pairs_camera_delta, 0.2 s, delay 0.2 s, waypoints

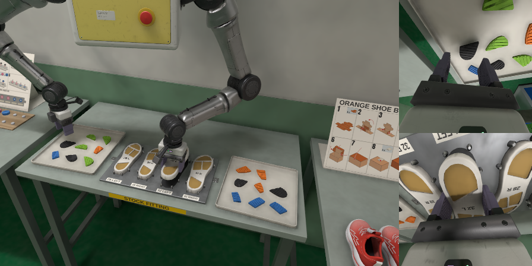R -103 123 1073, -5 83 55, -96 -20 21, 61. L -589 -18 1218, -5 83 55, 76 39 -52, 58. Base. Camera 767, 5 -83 -55

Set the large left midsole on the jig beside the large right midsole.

R: position x=+0 y=+20 z=+13 rotation rx=+0.0 ry=+0.1 rz=+0.1 grip=-15 | L: position x=-2 y=+39 z=+14 rotation rx=+0.0 ry=-0.4 rz=-0.3 | base forward=+0 left=+0 turn_left=+0.0
